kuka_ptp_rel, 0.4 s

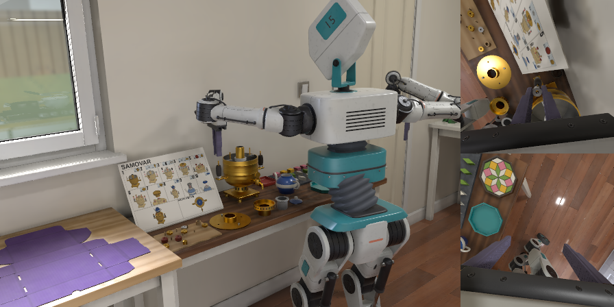R joints 136 100 -103 143 -68 115 -73, 221 -360 299, 0 0 -100, -85 -53 0, 128. L joints 101 55 -97 83 96 -93 -61, 514 360 245, -1 0 -100, 100 2 -1, 22. Torso joints 359. Base. Camera -1276 957 730, 91 -33 -25, -35 -93 -4

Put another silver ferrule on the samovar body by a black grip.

R: PTP_REL {A1 0.16, A2 -0.19, A3 0.20, A4 -0.27, A5 0.33, A6 0.21, A7 0.02}
L: PTP_REL {A1 0.23, A2 -0.43, A3 -1.52, A4 -0.13, A5 0.33, A6 1.32, A7 -0.06}
L: GRIP(0.0)
SET_torso({t1 -2.1})
